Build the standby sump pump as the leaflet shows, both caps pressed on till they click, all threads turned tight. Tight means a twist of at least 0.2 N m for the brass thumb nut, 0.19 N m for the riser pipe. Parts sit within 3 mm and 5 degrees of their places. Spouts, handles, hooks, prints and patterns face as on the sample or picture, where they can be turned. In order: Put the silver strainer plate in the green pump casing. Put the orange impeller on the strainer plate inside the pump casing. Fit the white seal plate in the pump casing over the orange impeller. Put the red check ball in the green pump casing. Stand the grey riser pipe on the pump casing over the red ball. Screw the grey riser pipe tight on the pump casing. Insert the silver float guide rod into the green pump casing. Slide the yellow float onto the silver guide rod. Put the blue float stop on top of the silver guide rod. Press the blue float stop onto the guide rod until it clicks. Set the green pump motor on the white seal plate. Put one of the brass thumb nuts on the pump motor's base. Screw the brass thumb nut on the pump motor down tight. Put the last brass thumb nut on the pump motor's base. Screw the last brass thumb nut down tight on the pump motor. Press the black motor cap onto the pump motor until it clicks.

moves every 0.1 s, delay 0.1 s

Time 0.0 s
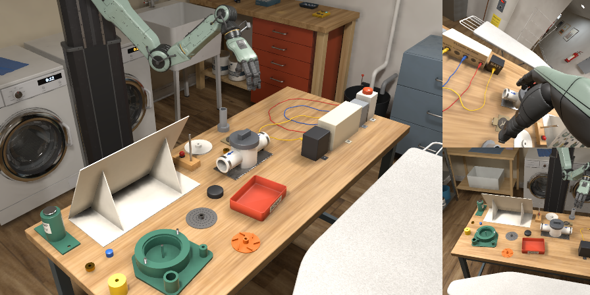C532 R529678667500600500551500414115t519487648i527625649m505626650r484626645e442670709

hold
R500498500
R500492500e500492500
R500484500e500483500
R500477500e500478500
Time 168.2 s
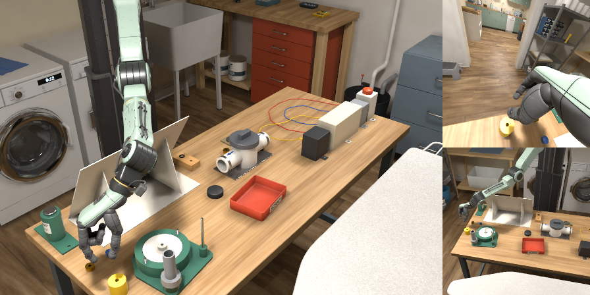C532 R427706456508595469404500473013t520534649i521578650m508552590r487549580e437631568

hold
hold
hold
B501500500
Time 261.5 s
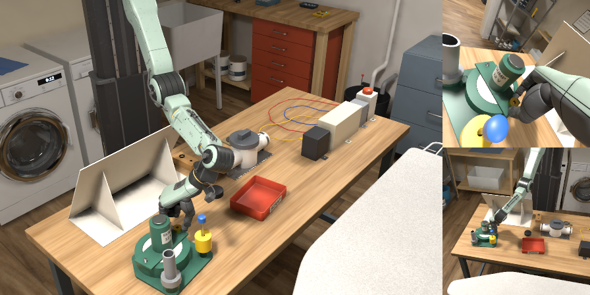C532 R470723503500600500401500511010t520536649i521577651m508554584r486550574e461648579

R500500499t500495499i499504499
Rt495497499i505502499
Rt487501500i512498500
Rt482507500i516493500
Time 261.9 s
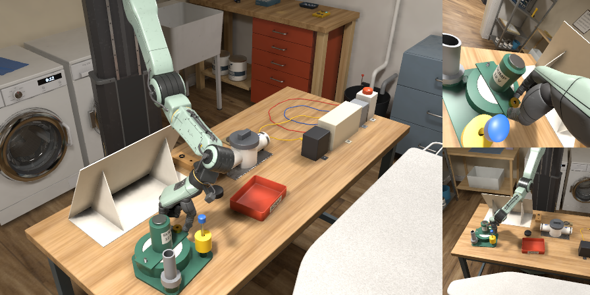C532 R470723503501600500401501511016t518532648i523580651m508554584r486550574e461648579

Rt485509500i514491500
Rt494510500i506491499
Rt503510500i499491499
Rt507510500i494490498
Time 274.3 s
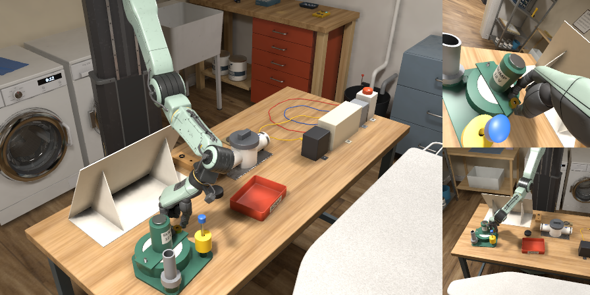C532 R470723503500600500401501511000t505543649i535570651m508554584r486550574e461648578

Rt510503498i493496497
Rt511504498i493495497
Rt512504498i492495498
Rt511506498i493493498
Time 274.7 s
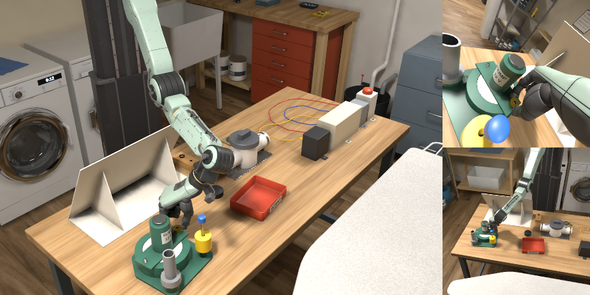C532 R469723503500600500401500511006t511539648i528574651m508554584r486550574e461648579

Rt511507498
hold
Rt504498500i498502500
Rt502495500i498505500
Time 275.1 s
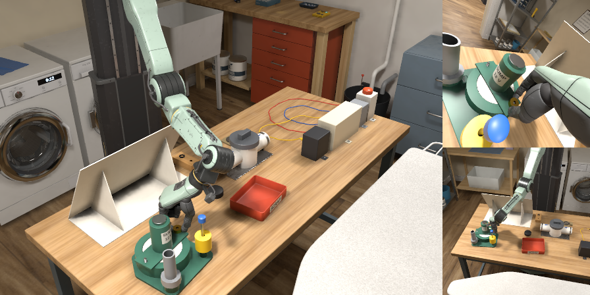C532 R469723503500600500401500511009t520536649i521576651m508554584r486550574e461648579

Rt499495500i499505500
Rt493497500i506502500
Rt485503500i513497500
Rt482508500i516492500
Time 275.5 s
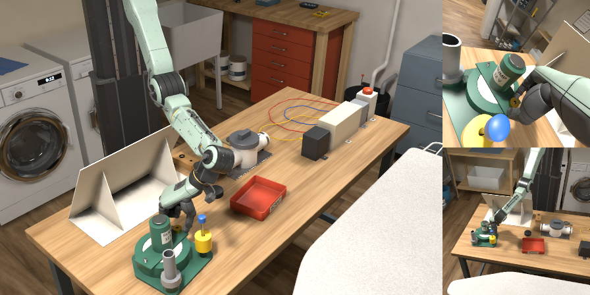C532 R470723503501600500401501511016t517532649i524580651m508554584r486550574e461648578

Rt487510499i513491499
Rt496509499i505491499
Rt504510499i498491498
Rt508509499i494490498
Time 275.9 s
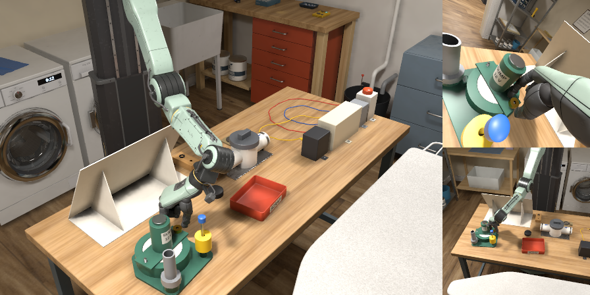C532 R470723503501600500401501511000t503543648i538569651m508554584r486550574e461648578

Rt508505500i495494498
Ri495495498
Rt508503500i494495498
Rt510503499i494496498
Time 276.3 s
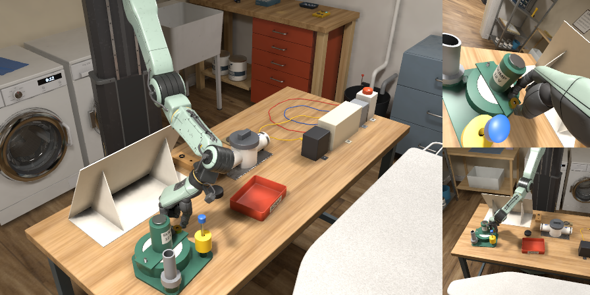C532 R470723503501600500401501511000t505543648i535570651m508554584r486550574e461648578

Rt511503499i493495498
Rt513504498i493495497
Rt512505498i492494497
Rt512507497i494492497
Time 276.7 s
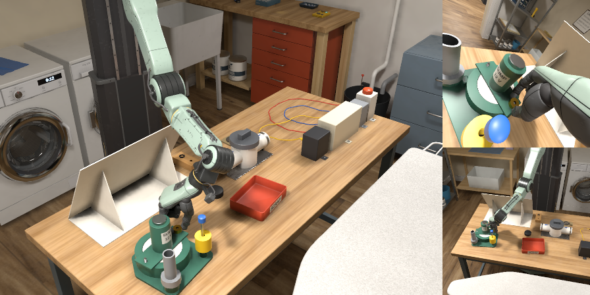C532 R469723503500600500401501511008t512537649i527575651m508554584r486550574e461648579

Rt510509498i496491498
Rt505499500i498500500
Rt503497500i499503500
Rt501496500i499504500
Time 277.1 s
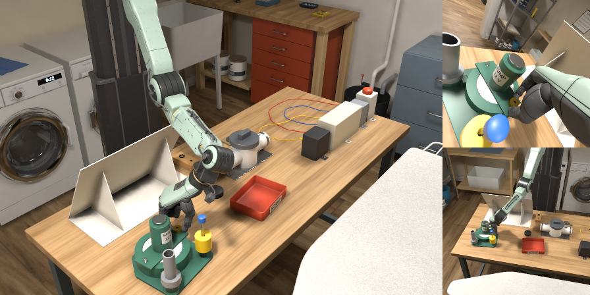C532 R470723503500600500401500511012t520534649i521578651m508554584r486550574e461648579

Rt496497500i503502500
Rt488500500i510499500
Rt483506500i516494500
Rt484509500i515492500
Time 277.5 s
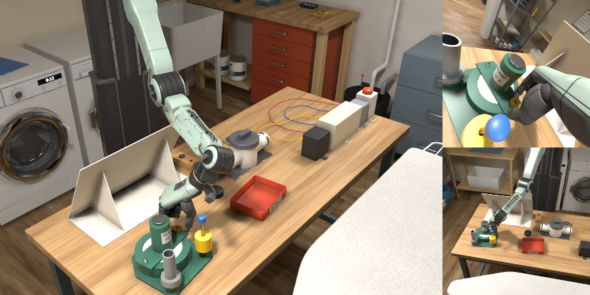C532 R470723503501600500401501511014t510533649i530578651m508554584r486550574e461648578

Rt492510499i508491499
Rt501510499i500491498
Rt507510499i495490498
Rt509506500i495493499
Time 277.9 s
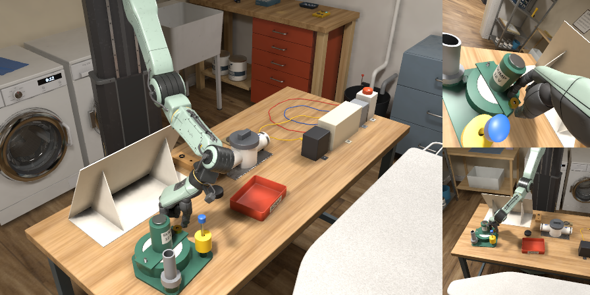C532 R470723503501600500401501511000t503543648i537569650m508554584r486550574e461648578

Rt508504500i495494499
Rt508503500i495495498
Rt509503499i494495497
Rt510504498i493495497
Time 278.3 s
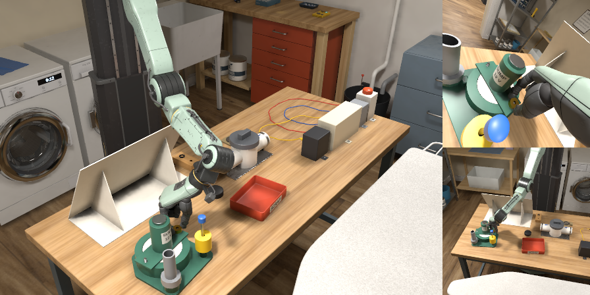C532 R469723503500600499401501511001t507542649i534570651m508554584r486550574e461648579

Rt511504498i493495497
Rt512505498i493494498
Rt511506498i493493498
Rt510508498
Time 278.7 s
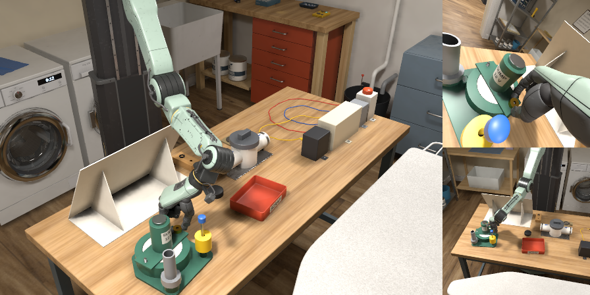C532 R469723503500600500401500511008t516537649i524575651m508554584r486550574e461648579

Rt505499500i496501500
Rt503497500i499503500
Rt502495500i499505500
Rt498496499i501503499
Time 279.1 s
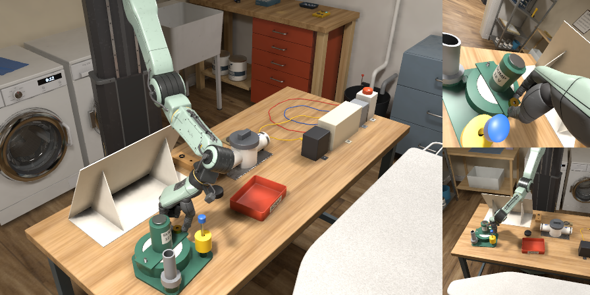C532 R470723503500600500401500511012t521535649i520578651m508554584r486550574e461648579

Rt491498500i507501500
Rt484504500i514496500
Rt482508500i516492500
Rt488510500i511491500
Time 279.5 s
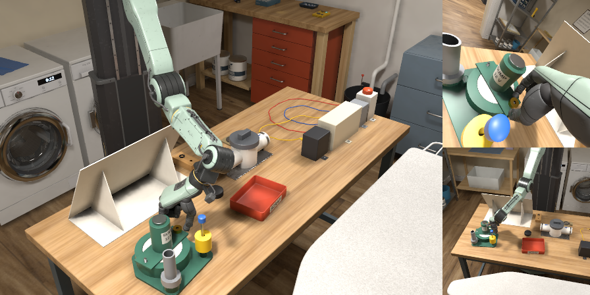C532 R470723503501600500401501511011t506535649i534577651m508554584r486550574e461648578

Rt498510499i503491499
Rt505510499i496491498
Rt508509499i494490498
Rt508504500i495494498
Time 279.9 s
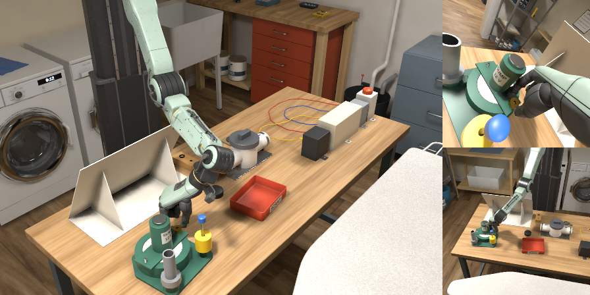C532 R470723503501600500401501511000t504544648i536569651m508554584r486550574e461648578

Rt508503500
Rt509503500i495495498
Rt510503499i494496498
Rt511503499i492496498
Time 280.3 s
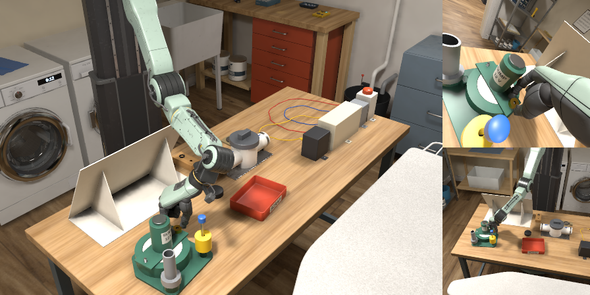C532 R469723503501600500401501511001t506542649i533571651m508554584r486550574e461648578

Rt513504498i492495497
Rt513506498i493493497
Rt512507497i495492497
Ri497491498
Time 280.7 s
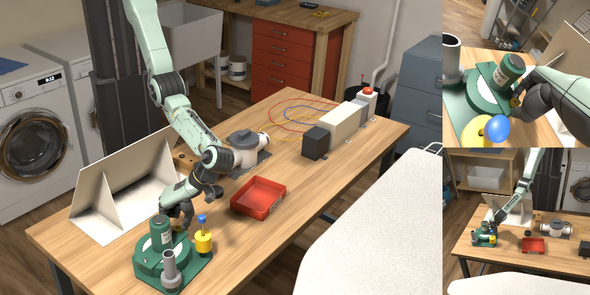C532 R469723503500600500401500511010t517536649i523576651m508554584r486550574e461648579

Rt505499500i498501500
Rt503496500i499504500
Rt501496500
Rt495497500i505502500
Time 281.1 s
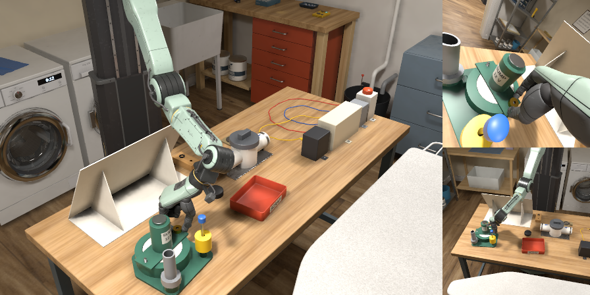C532 R470723503500600500401500511015t521533648i521580651m508554584r486550574e461648578

Rt486501500i511498500
Rt482507500i516493500
Rt485509500i514491500
Rt494510499i506491499
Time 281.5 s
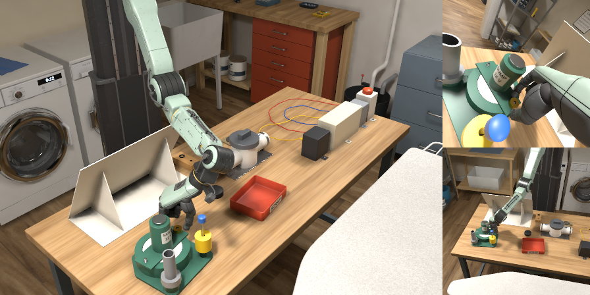C532 R470723503501600500401501511008t503537649i537575651m508554584r486550574e461648578

Rt502510499i498491498
Rt507510499i494490498
Rt508505500i495493498
Rt508504500i496494498
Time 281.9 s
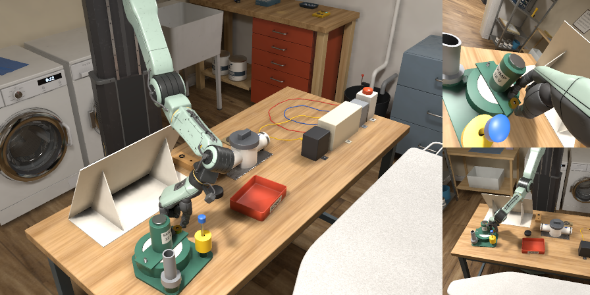C532 R470723503501600500401501511000t504544648i536569651m508554584r486550574e461648578

Rt509503500i495495498
Rt509503499i494496498
Rt511503499i493496498
Rt511504498i492495497
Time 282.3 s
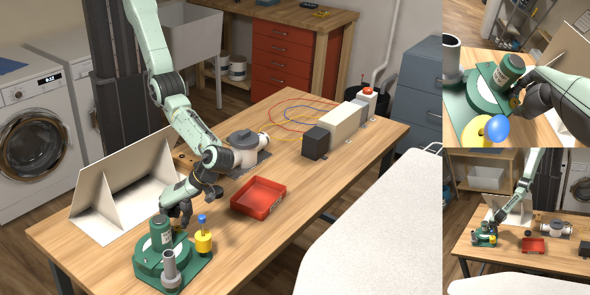C532 R469723503500600500401501511004t509540649i531573651m508554584r486550574e461648579

Rt511505498i492494497
Rt511507498i493493498
Rt510508498
Rt506499500i497501500
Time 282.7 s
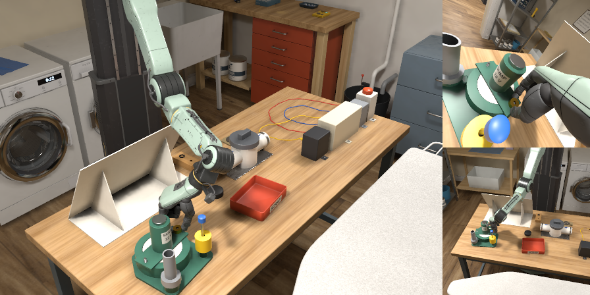C532 R469723503500600500401500511008t516537649i522576651m508554584r486550574e461648579

Rt504496500i499503500
Rt503495500i499505500
Rt498496500i502503500
Rt490499500i509500500
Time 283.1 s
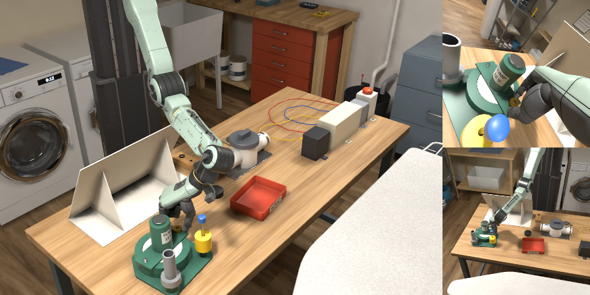C532 R470723503501600500401501511015t521532649i521580651m508554584r486550574e461648579

Rt483505500i515495500
Rt483509500i516492500
Rt490510499i509491499
Rt499510499i501491498
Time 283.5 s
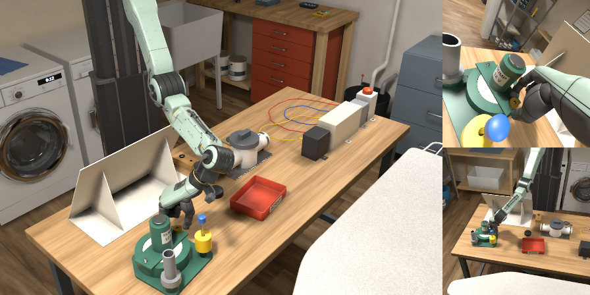C532 R470723503501600500401501511008t503537649i537574651m508554584r486550574e461648578

Rt506510499i495490498
Rt508509499i494491498
Rt508504500i496494499
Rt508503500i496495498
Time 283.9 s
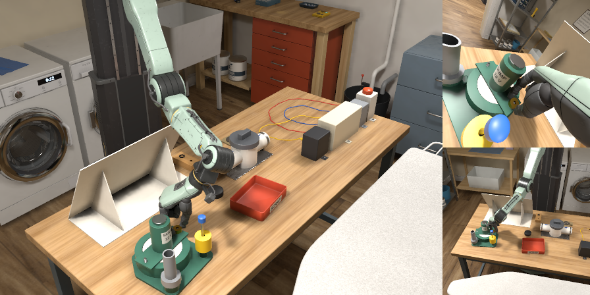C532 R470723503501600500401501511000t504545648i535569651m508554584r486550574e461648578

Rt509502500i495496498
Rt510502499i493496498
Rt512503498i493496497
Rt513504498i492495497
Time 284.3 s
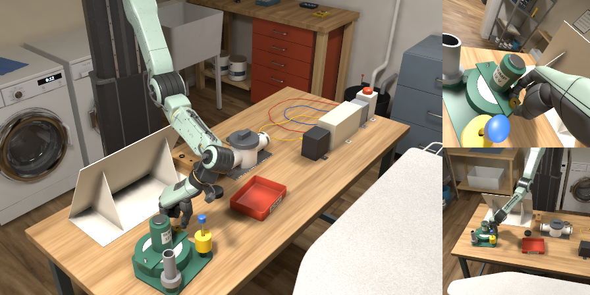C532 R469723503500600499401501511004t508540648i530572651m508554584r486550574e461648578

Rt514505498i493494497
Rt513506498i494493498
hold
R501500501t507505499i498494499
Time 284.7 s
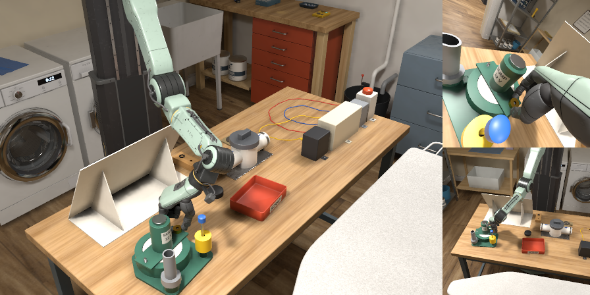C532 R469723503500600500401500511009t515537648i522576651m508554584r486550574e461648579

Rt506499500i498501500
Rt506495501i498505500
hold
Rt502497500
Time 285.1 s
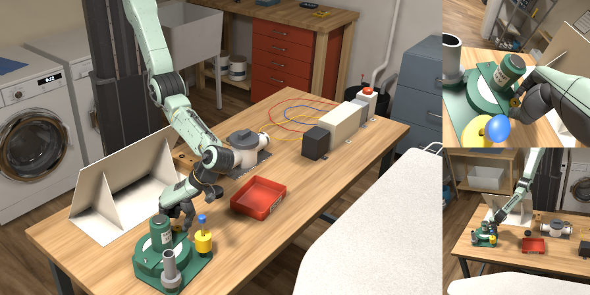C532 R470723503500600500401500511015t521533649i520579651m508554584r486550574e461648579

Rt499498500i500501500
Ri501501500
Rt500501500i500501500
Rt499500500m500500502r500499502
Ri499501499m500498505r500498505
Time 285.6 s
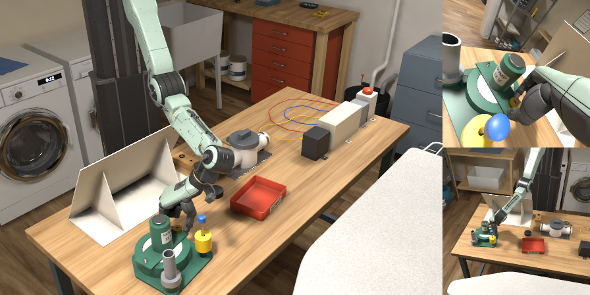C532 R470723503500600500401501511016t520532648i520581651m508554584r486550575e461648578

hold
R499500500t500499500m499499504
hold
R499499500
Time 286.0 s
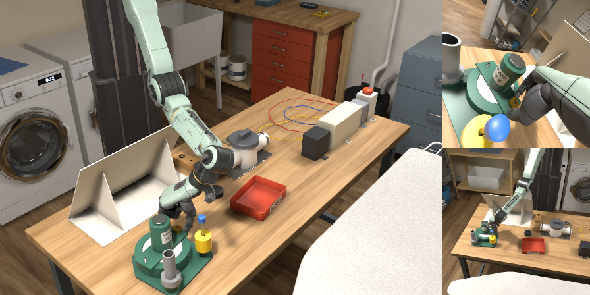C532 R469723503501600500401501511017t520531648i520581650m508552589r486548579e461648579

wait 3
Rt500503500i500497500
Rt500505500i501496500
Ri501496500
Rt500504500i501495500
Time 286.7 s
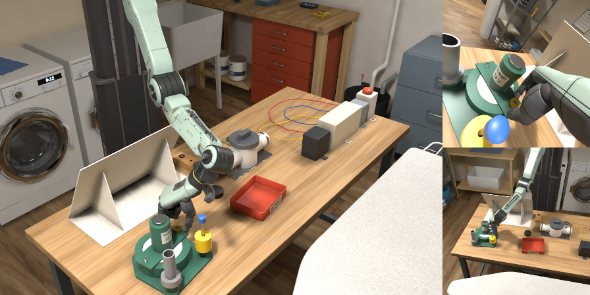C532 R469723503501600500401501511013t520534649i521579650m508552589r486548579e461648579

Rt500499500
Rt500502499i500498499
Rt500507498i500494498m500500498r500501498
Rt501513497i501490497m501500496r500500496
R500500500t501513497i501489497
Rm500500496r500500497
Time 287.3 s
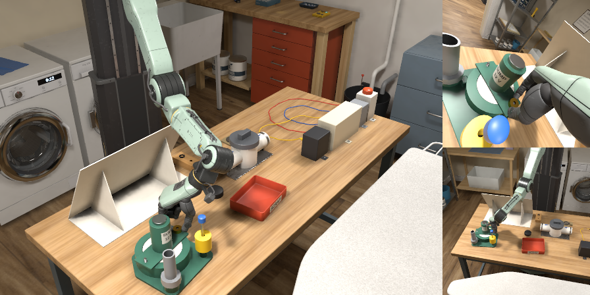C532 R469723503501600500401501511010t519535648i521576650m508552586r486548576e461648579

Rm500500496r500500497
Ri502489497m500500496r500500497
Rm500500496r500501497
Rm500500496r500501497
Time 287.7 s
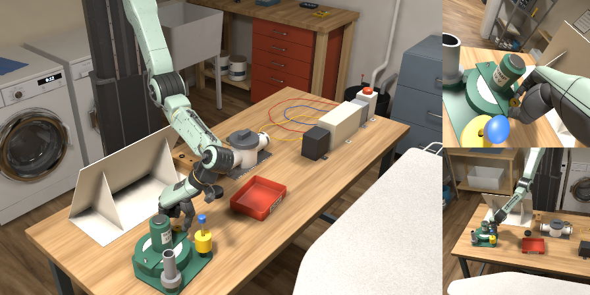C532 R469723503501600500401501511010t519535648i521576650m508552582r486549572e461648579

hold
Rm500500497r500501497
hold
Rm500501497r500501498
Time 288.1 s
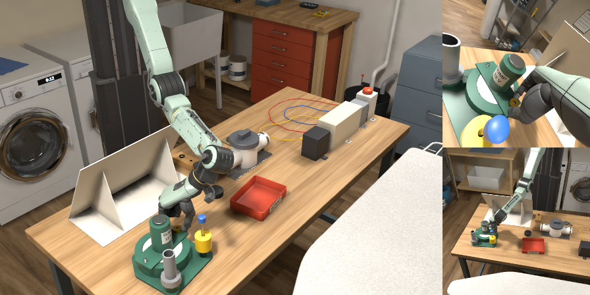C532 R469723503501600500401501511010t519535648i521576650m508552578r486550570e461648579

hold
Rr500502499
hold
hold
hold
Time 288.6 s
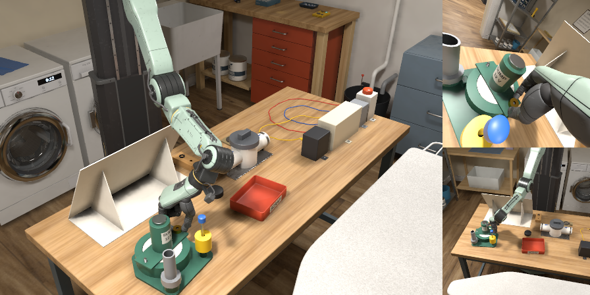C532 R469723503501600500401501511011t519535648i521576650m508553576r486552568e461648579

Rt501508498i501493498m500500501r500499501
Rt500497500i500504500m500500503r500499502
Rt498495500i501505500r500499503
Rt493497500i507503500m500500503r500500503
Rt486502500i513498500m500500503r500500503
Rt484508500i516492500
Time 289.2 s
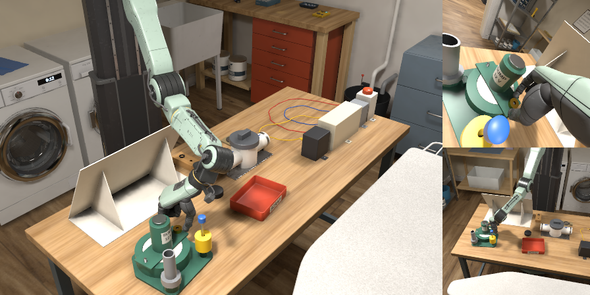C532 R469723503501600500401501511014t509533649i531579650m508553580r486551572e461648579

Rt488510500i511491500m500500502r500499502
Rt497511500i503490499m500500502
Rt506512499i495488497
Rt511513498i492487496r500500501
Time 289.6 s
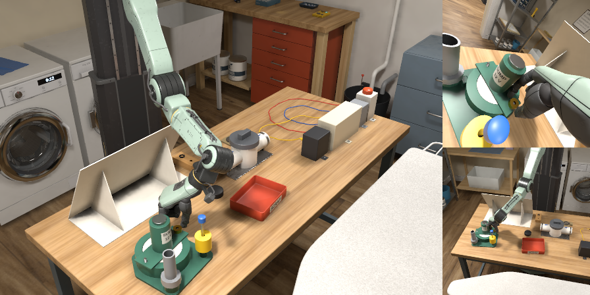C532 R469723503501600500401501511000t503543649i537568649m508553582r486550573e461648579

Rt512507499i494491497m500500501
Ri495492497
Rt513506499i495492497r500500501
Rt514507499i494492497
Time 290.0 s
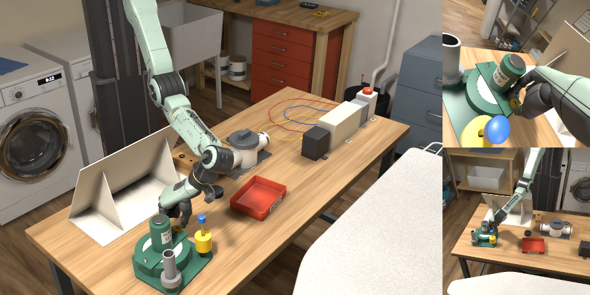C532 R469723503500600500401500511000t504543648i534569649m508553583r486550574e461648579

Rt516507498i493492496m500500501
Rt517507498i492492496
Rt518508497i493491496
Rt517509497i494490496
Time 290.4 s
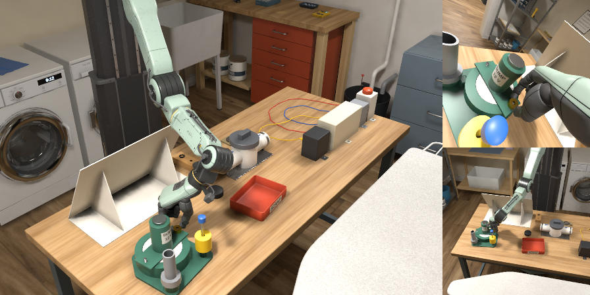C532 R469723504500600500401500511002t508541647i526572649m508553584r486550575e461648579

Rt517509498
Rt513508498i498491497
R502498498500501500500t513501500i499498499
R502498497t512493501i498506500
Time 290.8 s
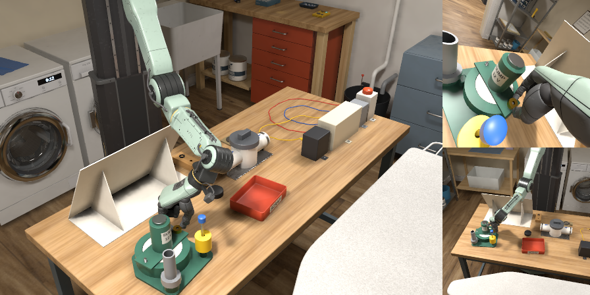C532 R469723504500600500401500511004t511540647i521573649m508553584r486550575e461648579

Rt511491502i499508501
Rt508493501
Rt501497500i500503500
Rt499499500i501501500
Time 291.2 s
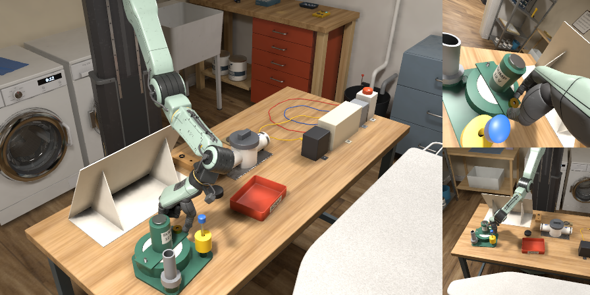C532 R469723503500600500401500511017t521531648i520581650m508553584r486550575e461648578

Rt498500500
Rt500500501i499500500m500500501
Rt499500500i499500500m500500503r500498504
Rr500498505
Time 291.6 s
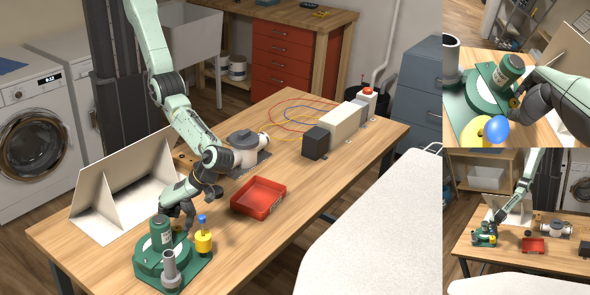C532 R469723503500600500401500512017t520531648i520581650m508553586r486549577e461648578

R500500500500499500500t500499500i500501500m500500503
R500500500500495500500m499500502
R500500500500491500500m499500502
R500500500500489500500
